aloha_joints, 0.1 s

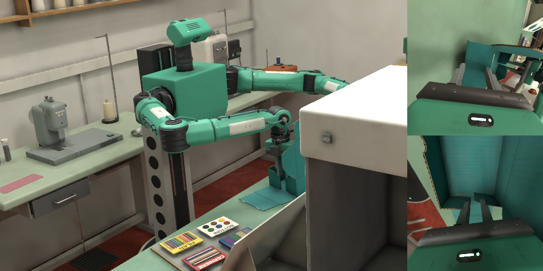R joints 90 32 -89 93 87 -89 -27, 630 -133 877, 7 0 -100, 100 -4 7, 25. L joints 81 43 -78 83 112 -64 26, 696 156 910, 11 -66 -74, -18 -75 64, 48. Torso joints 519. Base. Camera 1647 -1607 1650, -65 69 -32, 74 66 -8
[1.414, 0.752, -1.360, 1.451, 1.960, -1.117, 0.446, 0.44, 1.575, 0.566, -1.561, 1.631, 1.516, -1.553, -0.469, 0.23, 0.519, 0.000, 0.000, 0.000]

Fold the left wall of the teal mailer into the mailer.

[1.403, 0.781, -1.391, 1.588, 1.824, -0.912, 0.596, 0.64, 1.556, 0.560, -1.571, 1.612, 1.517, -1.546, -0.480, 0.24, 0.517, 0.000, 0.000, 0.001]
